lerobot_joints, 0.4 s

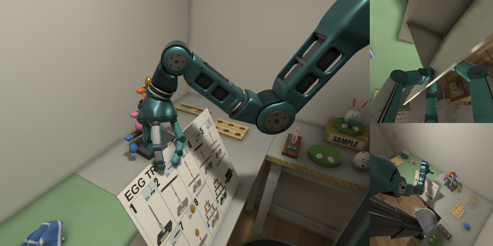R joints -39 21 106 4 -100 -142, 360 318 248, -37 27 -89, -92 -20 33, 22, tips 0 -3 149, 26 15 154, -21 12 155. Torso joints 780. Base. Camera 52 612 617, 54 -66 -53, -77 -64 1
{"j1.pos": -38.6, "j2.pos": 20.9, "j3.pos": 105.8, "j4.pos": 4.1, "j5.pos": -99.8, "j6.pos": -141.7, "grip.pos": 15, "thumb_x.pos": 0.0, "thumb_y.pos": -3.3, "thumb_z.pos": 149.4, "index_x.pos": 25.6, "index_y.pos": 14.8, "index_z.pos": 154.4, "middle_x.pos": -21.4, "middle_y.pos": 12.4, "middle_z.pos": 154.7, "t1.pos": 780.0, "forward.pos": 0.0, "left.pos": 0.0, "turn_left.pos": 0.0}

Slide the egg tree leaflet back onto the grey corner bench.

{"j1.pos": -29.8, "j2.pos": 17.1, "j3.pos": 112.2, "j4.pos": 8.4, "j5.pos": -102.9, "j6.pos": -149.5, "grip.pos": 13, "thumb_x.pos": 0.0, "thumb_y.pos": 6.2, "thumb_z.pos": 144.4, "index_x.pos": 20.4, "index_y.pos": 11.8, "index_z.pos": 152.9, "middle_x.pos": -20.6, "middle_y.pos": 11.9, "middle_z.pos": 154.5, "t1.pos": 780.0, "forward.pos": 0.0, "left.pos": 0.0, "turn_left.pos": 0.0}
